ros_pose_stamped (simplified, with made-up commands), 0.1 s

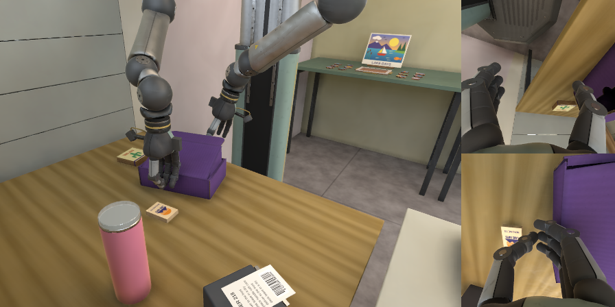R 442 -104 53, 1 0 -100, -100 -6 -1, 0, tips 0 -8 145, 23 2 146, 0 6 147, -23 2 146. L 143 -94 61, 7 -34 -94, 100 6 5, 120, tips 0 70 145, 23 -68 147, 0 -68 147, -23 -68 147. Base. Camera 987 282 464, -84 -31 -45, -35 94 2
right_pose: {position: {x: 0.4415, y: -0.1036, z: 0.0530}, orientation: {x: -0.726, y: 0.687, z: -0.003, w: 0.001}}
right_gripper: {position: 0.0000}
right_thumb: {thumb_x: 0.0000, thumb_y: -0.0085, thumb_z: 0.1449}
right_index: {index_x: 0.0230, index_y: 0.0024, index_z: 0.1458}
right_middle: {middle_x: 0.0000, middle_y: 0.0059, middle_z: 0.1472}
right_ring: {ring_x: -0.0230, ring_y: 0.0023, ring_z: 0.1457}
left_pose: {position: {x: 0.1429, y: -0.0938, z: 0.0605}, orientation: {x: 0.678, y: 0.714, z: -0.102, w: 0.144}}
left_gripper: {position: 0.1198}
left_thumb: {thumb_x: 0.0000, thumb_y: 0.0696, thumb_z: 0.1448}
left_index: {index_x: 0.0230, index_y: -0.0681, index_z: 0.1465}
left_middle: {middle_x: 0.0000, middle_y: -0.0679, middle_z: 0.1467}
left_ring: {ring_x: -0.0230, ring_y: -0.0679, ring_z: 0.1466}
base: {forward: 0.0000, left: 0.0000, turn_left: 0.000}

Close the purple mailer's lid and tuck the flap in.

right_pose: {position: {x: 0.4415, y: -0.1035, z: 0.0528}, orientation: {x: -0.726, y: 0.687, z: -0.003, w: 0.001}}
right_gripper: {position: 0.0006}
right_thumb: {thumb_x: 0.0000, thumb_y: -0.0063, thumb_z: 0.1438}
right_index: {index_x: 0.0230, index_y: 0.0029, index_z: 0.1461}
right_middle: {middle_x: 0.0000, middle_y: 0.0022, middle_z: 0.1453}
right_ring: {ring_x: -0.0230, ring_y: 0.0027, ring_z: 0.1454}
left_pose: {position: {x: 0.1460, y: -0.0935, z: 0.0784}, orientation: {x: 0.673, y: 0.719, z: -0.127, w: 0.119}}
left_gripper: {position: 0.1194}
left_thumb: {thumb_x: 0.0000, thumb_y: 0.0697, thumb_z: 0.1447}
left_index: {index_x: 0.0230, index_y: -0.0674, index_z: 0.1465}
left_middle: {middle_x: 0.0000, middle_y: -0.0679, middle_z: 0.1466}
left_ring: {ring_x: -0.0230, ring_y: -0.0678, ring_z: 0.1466}
base: {forward: 0.0001, left: 0.0000, turn_left: 0.000}
